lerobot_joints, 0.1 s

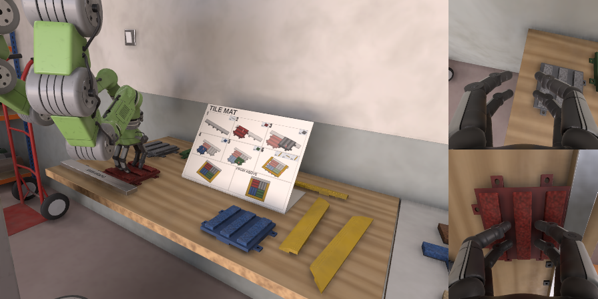R joints -34 -12 37 84 54 -140 -92, 385 11 814, 0 0 -100, -100 -1 0, 38, tips 18 -27 146, 18 27 147, -18 27 147, -18 -27 146. L joints 8 -8 43 79 28 -93 120, 620 275 905, 58 8 -81, 18 -98 3, 36, tips 19 26 147, 18 -26 146, -18 -25 146, -18 26 146. Torso joints 717. Base. Camera -260 -822 1227, 80 52 -31, 56 -82 6
{"right_j1.pos": -34.2, "right_j2.pos": -12.4, "right_j3.pos": 37.2, "right_j4.pos": 84.0, "right_j5.pos": 54.2, "right_j6.pos": -140.0, "right_j7.pos": -92.3, "right_grip.pos": 30, "right_thumb_x.pos": 18.5, "right_thumb_y.pos": -27.4, "right_thumb_z.pos": 146.2, "right_index_x.pos": 18.4, "right_index_y.pos": 26.7, "right_index_z.pos": 146.6, "right_middle_x.pos": -18.4, "right_middle_y.pos": 27.0, "right_middle_z.pos": 146.7, "right_ring_x.pos": -18.4, "right_ring_y.pos": -27.3, "right_ring_z.pos": 146.1, "left_j1.pos": 8.2, "left_j2.pos": -8.2, "left_j3.pos": 43.4, "left_j4.pos": 78.6, "left_j5.pos": 27.8, "left_j6.pos": -92.6, "left_j7.pos": 120.4, "left_grip.pos": 29, "left_thumb_x.pos": 18.5, "left_thumb_y.pos": 26.2, "left_thumb_z.pos": 146.8, "left_index_x.pos": 18.4, "left_index_y.pos": -26.0, "left_index_z.pos": 146.3, "left_middle_x.pos": -18.4, "left_middle_y.pos": -25.5, "left_middle_z.pos": 146.2, "left_ring_x.pos": -18.4, "left_ring_y.pos": 26.0, "left_ring_z.pos": 146.4, "t1.pos": 716.6, "forward.pos": 0.0, "left.pos": 0.0, "turn_left.pos": 0.0}

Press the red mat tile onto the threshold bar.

{"right_j1.pos": -34.2, "right_j2.pos": -13.3, "right_j3.pos": 39.5, "right_j4.pos": 83.9, "right_j5.pos": 56.2, "right_j6.pos": -142.6, "right_j7.pos": -90.3, "right_grip.pos": 48, "right_thumb_x.pos": 18.5, "right_thumb_y.pos": -40.4, "right_thumb_z.pos": 146.2, "right_index_x.pos": 18.4, "right_index_y.pos": 40.7, "right_index_z.pos": 146.6, "right_middle_x.pos": -18.4, "right_middle_y.pos": 41.0, "right_middle_z.pos": 146.7, "right_ring_x.pos": -18.4, "right_ring_y.pos": -40.3, "right_ring_z.pos": 146.1, "left_j1.pos": 8.2, "left_j2.pos": -8.3, "left_j3.pos": 43.4, "left_j4.pos": 78.6, "left_j5.pos": 27.8, "left_j6.pos": -92.6, "left_j7.pos": 120.4, "left_grip.pos": 29, "left_thumb_x.pos": 18.1, "left_thumb_y.pos": 25.4, "left_thumb_z.pos": 146.7, "left_index_x.pos": 18.4, "left_index_y.pos": -26.1, "left_index_z.pos": 146.3, "left_middle_x.pos": -18.4, "left_middle_y.pos": -25.6, "left_middle_z.pos": 146.1, "left_ring_x.pos": -18.4, "left_ring_y.pos": 25.7, "left_ring_z.pos": 146.3, "t1.pos": 716.6, "forward.pos": 0.0, "left.pos": 0.1, "turn_left.pos": 0.0}
